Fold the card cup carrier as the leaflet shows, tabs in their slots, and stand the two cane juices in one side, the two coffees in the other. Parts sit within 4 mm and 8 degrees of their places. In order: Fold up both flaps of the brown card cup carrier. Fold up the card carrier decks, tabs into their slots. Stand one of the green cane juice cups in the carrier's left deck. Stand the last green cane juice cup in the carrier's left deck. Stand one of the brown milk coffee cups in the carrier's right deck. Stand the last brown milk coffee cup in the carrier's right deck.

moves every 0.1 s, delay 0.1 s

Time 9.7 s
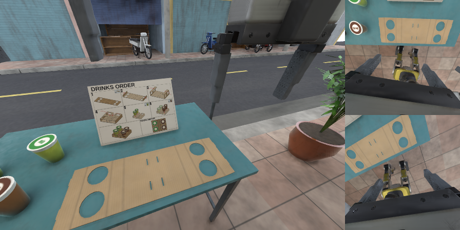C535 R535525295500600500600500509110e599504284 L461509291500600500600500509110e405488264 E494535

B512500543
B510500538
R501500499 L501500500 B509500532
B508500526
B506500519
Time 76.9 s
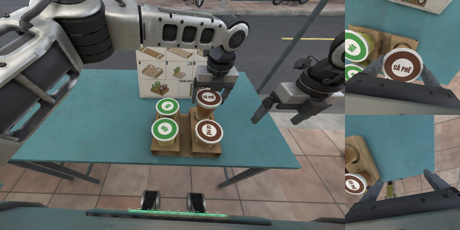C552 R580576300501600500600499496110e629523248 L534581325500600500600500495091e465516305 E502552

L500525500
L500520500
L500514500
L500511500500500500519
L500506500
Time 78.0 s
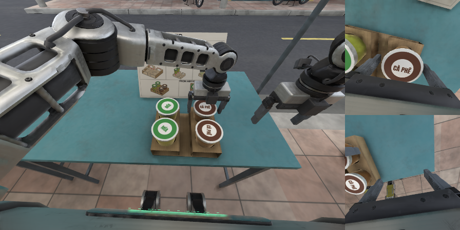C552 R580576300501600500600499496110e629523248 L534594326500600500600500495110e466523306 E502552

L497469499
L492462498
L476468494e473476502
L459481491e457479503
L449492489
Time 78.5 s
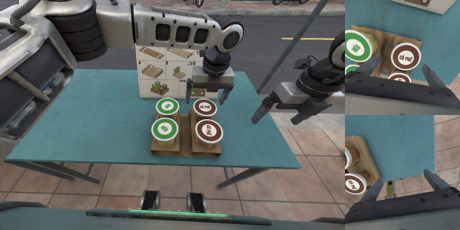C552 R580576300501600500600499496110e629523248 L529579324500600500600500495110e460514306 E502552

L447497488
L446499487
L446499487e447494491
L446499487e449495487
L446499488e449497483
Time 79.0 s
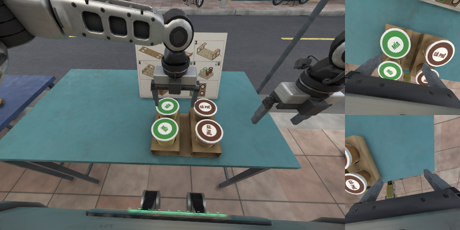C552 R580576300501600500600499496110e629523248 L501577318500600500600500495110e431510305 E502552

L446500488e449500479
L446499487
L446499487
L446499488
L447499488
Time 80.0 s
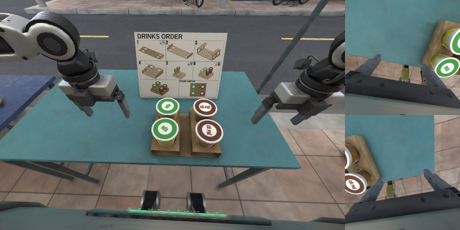C552 R580576300501600500600499496110e629523248 L450575307500600500600500495110e385514275 E502552

L499500500
hold
hold
hold
hold
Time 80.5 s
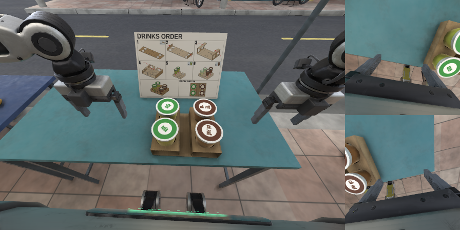C552 R580576300501600500600499496110e629523248 L449575307500600500600500495110e385514275 E502552

hold
hold
hold
hold
hold
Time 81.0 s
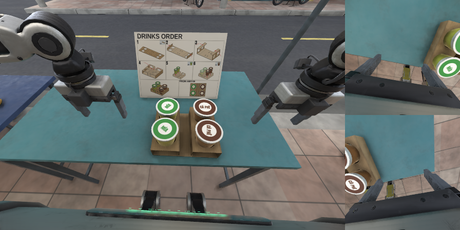C552 R580576300501600500600499496110e629523248 L449575307500600500600500495110e385514275 E502552

done
